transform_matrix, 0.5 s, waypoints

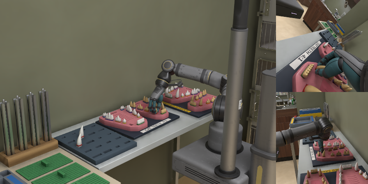R 482 -53 850, 1 1 -100, -6 100 1, 8, tips 13 29 105, 18 49 106, 4 49 105. Base. Camera -744 1271 1605, 67 -66 -34, -70 -71 0
matrix: -0.998 -0.056 0.006 0.482 -0.056 0.998 0.011 -0.053 -0.007 0.010 -1.000 0.850; gripper: 0.008; thumb: 0.013 0.029 0.105; index: 0.018 0.049 0.106; middle: 0.004 0.049 0.105
base: 0.000 0.000 0.000

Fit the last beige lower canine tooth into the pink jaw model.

matrix: -0.998 -0.057 0.006 0.483 -0.057 0.998 0.010 -0.054 -0.007 0.010 -1.000 0.854; gripper: 0.014; thumb: 0.013 0.026 0.105; index: 0.018 0.052 0.106; middle: 0.004 0.053 0.105
